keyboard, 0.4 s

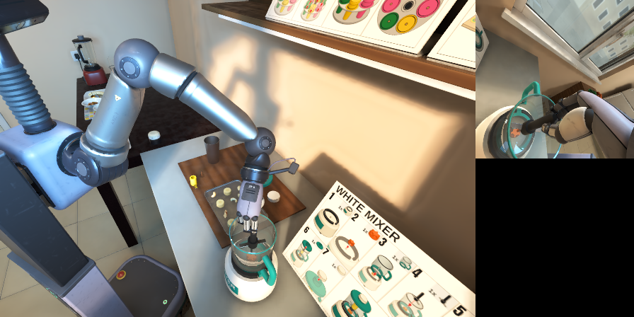R 33 480 343, 0 100 0, -29 0 -96, 6, tips 12 28 104, 19 50 106, 5 43 105, -8 36 47. Base. Camera 726, 0 62 78, 100 1 0

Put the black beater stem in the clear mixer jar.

> f10 s1 x6
